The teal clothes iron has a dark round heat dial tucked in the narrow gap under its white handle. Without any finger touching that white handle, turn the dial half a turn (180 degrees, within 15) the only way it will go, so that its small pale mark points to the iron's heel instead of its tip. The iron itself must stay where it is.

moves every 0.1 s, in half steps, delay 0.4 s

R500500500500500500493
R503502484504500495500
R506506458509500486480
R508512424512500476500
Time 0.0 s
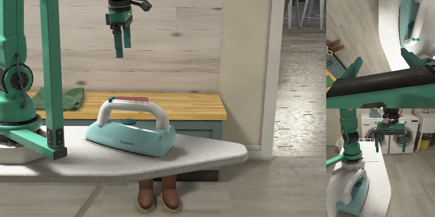C518 R469584662506600505486506401110

R510520395511500470484
R511530375508500468500
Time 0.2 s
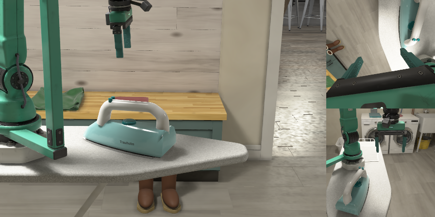C518 R469584661506600505486506401103

R511542365502502468493
R511554365496502476500
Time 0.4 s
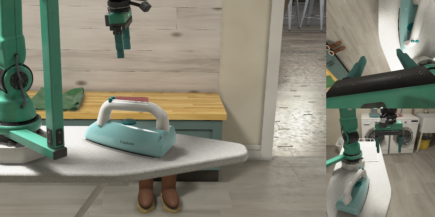C518 R470584658510599507486508401087

R509562371491500485500
R507562387488498493500
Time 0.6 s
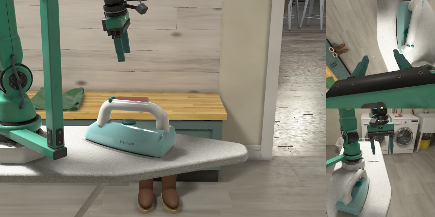C518 R470586650518598510487513402071

R503558407488498498500
R502544434490498500500
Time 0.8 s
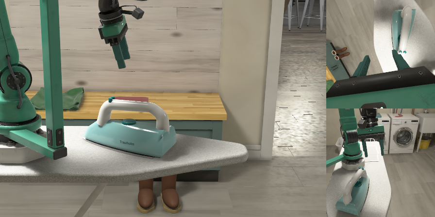C518 R471589640526596511488515402064

R501528460
hold
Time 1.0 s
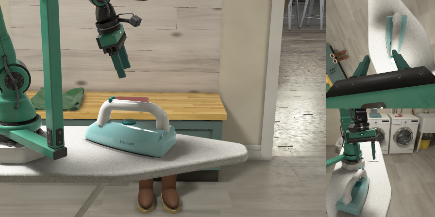C518 R472594631530595509488513402064

hold
hold
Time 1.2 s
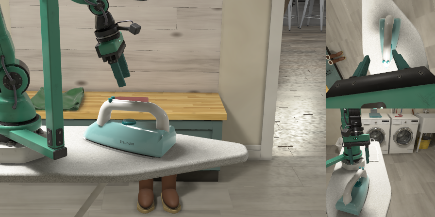C518 R472598624530595507489510401064

R500500497500500500500
hold
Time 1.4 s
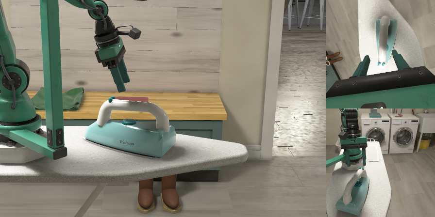C518 R472600622530595505489509401064

R503506500499500504500
R506516499497500513500
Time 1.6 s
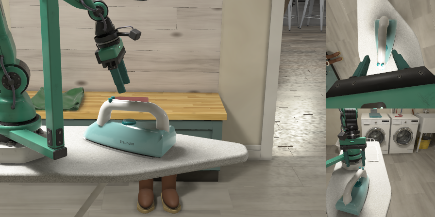C518 R472601621530595505489509401064

R509532502497500523500
R512546502495500532500
R512558502494500536500
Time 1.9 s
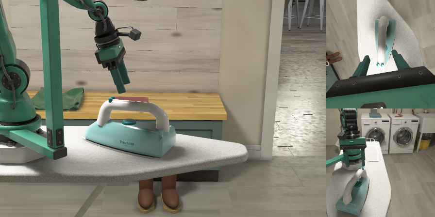C518 R472601621530595505489509401064

R512568502494500536489
R510574500495500532500
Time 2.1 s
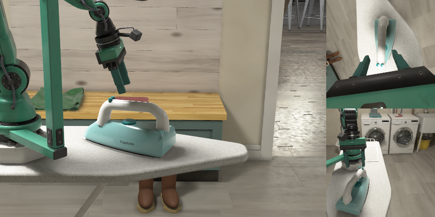C518 R472601621530595505489508401064

R507576501497500523500
R506572499499500514500
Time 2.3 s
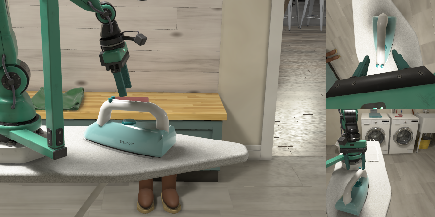C518 R473603621523597504489507401064

R503566500499500507500
R500554500
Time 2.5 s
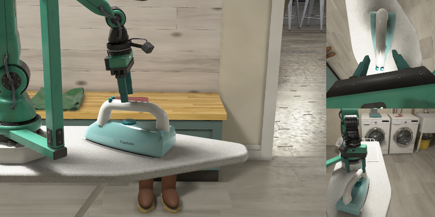C518 R474609621511599502488503401064

R500542500
R500528500
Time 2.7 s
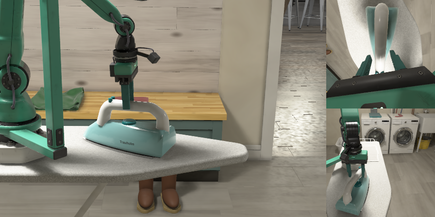C518 R475615621503600501488501401053

R500516500
R500508500
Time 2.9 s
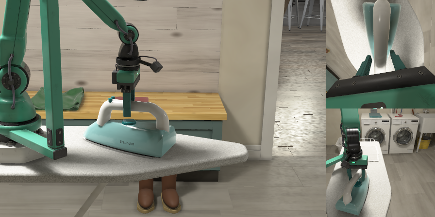C518 R475621621501600500488500401053

hold
hold
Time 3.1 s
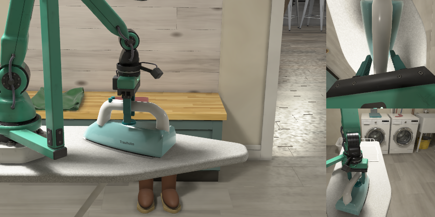C518 R475625621500600500488500401053

R500500500500500500484
hold
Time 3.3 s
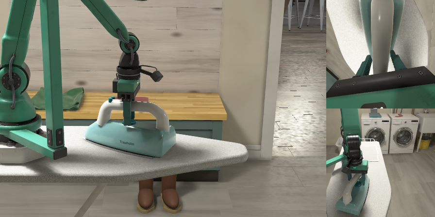C518 R475626621500600500488500401053

hold
hold
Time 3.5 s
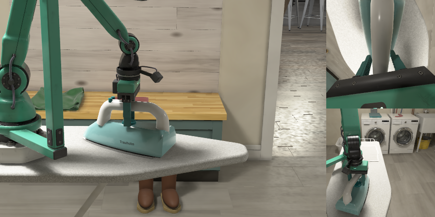C518 R475627621500600500488500401053

hold
hold
R500500500500516500495
